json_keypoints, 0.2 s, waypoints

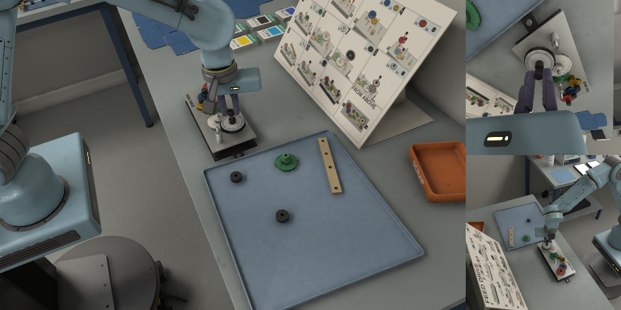R 543 -94 95, 1 0 -100, -94 34 -1, 14. Base. Camera 396 -674 589, 16 67 -73, 92 -36 -12
{"arm": {"points": [542.5, -94.2, 215.0, 559.2, -99.6, 95.1, 527.6, -88.2, 94.9]}, "base": [0.0, 0.0, 0.000]}

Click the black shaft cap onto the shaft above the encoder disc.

{"arm": {"points": [543.1, -94.1, 209.3, 557.0, -98.6, 89.4, 531.0, -89.2, 89.2]}, "base": [-0.1, 0.0, 0.000]}
